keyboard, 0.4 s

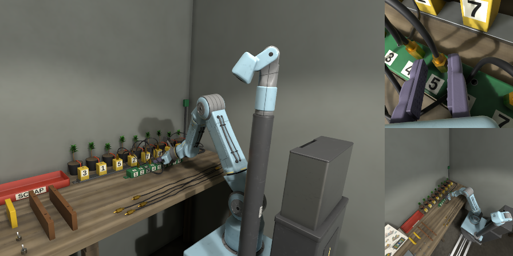R -168 463 1180, -90 42 13, 15 1 99, 24. Base. Camera 510, 1 23 97, 100 -5 0

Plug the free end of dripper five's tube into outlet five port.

> d17 r15
